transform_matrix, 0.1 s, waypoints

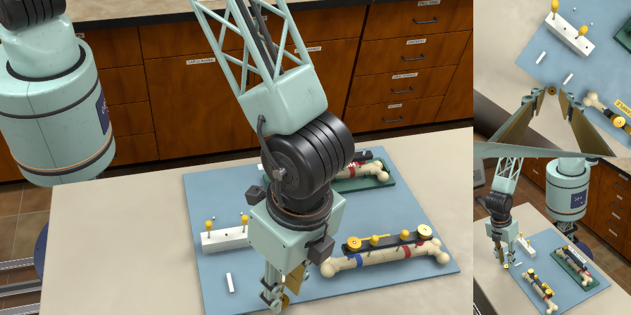R 486 -705 56, 0 0 -100, 85 52 0, 39. Base. Camera 330 -1070 775, 13 69 -71, 98 -18 1
matrix: -0.519 0.855 -0.001 0.486 0.855 0.519 0.002 -0.705 0.002 0.000 -1.000 0.056; gripper: 0.039
base: 0.000 0.000 0.000

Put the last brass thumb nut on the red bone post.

matrix: -0.516 0.856 -0.001 0.486 0.856 0.516 0.002 -0.705 0.002 0.000 -1.000 0.039
base: 0.001 0.000 0.000
